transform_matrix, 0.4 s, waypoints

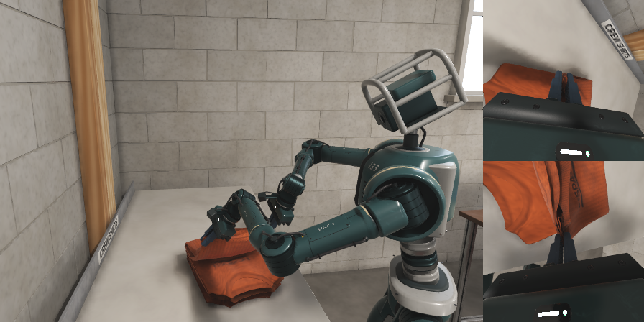R 452 -31 1005, 44 -19 -88, 59 -68 44, 5. L 636 123 990, 65 8 -76, 61 -66 45, 8. Base. Camera 124 1079 1527, 36 -90 -23, -93 -37 0
right matrix: 0.681 0.587 0.438 0.452 0.708 -0.681 -0.188 -0.031 0.188 0.438 -0.879 1.005; gripper: 0.005
left matrix: 0.462 0.605 0.648 0.636 0.748 -0.658 0.081 0.123 0.475 0.447 -0.758 0.990; gripper: 0.008
base: 0.000 0.000 0.000

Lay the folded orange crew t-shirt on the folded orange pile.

right matrix: 0.666 0.492 0.561 0.417 0.729 -0.589 -0.349 0.004 0.159 0.641 -0.751 0.930; gripper: 0.000
left matrix: 0.403 0.504 0.764 0.609 0.821 -0.568 -0.059 0.150 0.405 0.651 -0.643 0.925; gripper: 0.007
